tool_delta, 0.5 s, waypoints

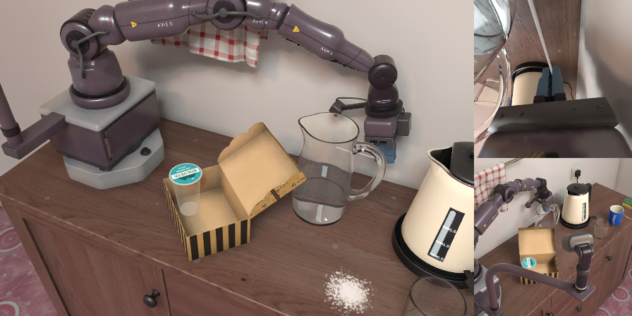R 301 526 662, 21 97 -12, 48 0 88, 3. Camera 1442, 0 63 78, 100 0 0

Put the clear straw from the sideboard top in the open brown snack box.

R463477400504493512503
